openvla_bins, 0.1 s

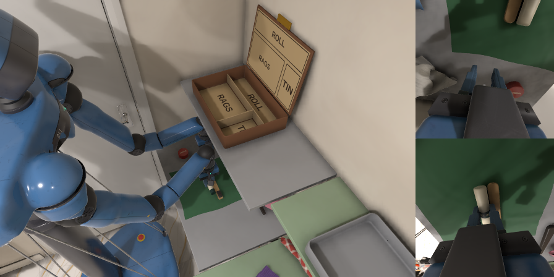R 6 211 1370, 6 65 76, 93 -31 19, 23. L -3 68 1458, 5 65 76, -93 31 -20, 35. Base. Camera 1196, -5 -65 -75

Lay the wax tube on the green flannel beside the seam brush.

128 128 128 128 128 128 91 128 128 128 128 128 128 96 128 128 128
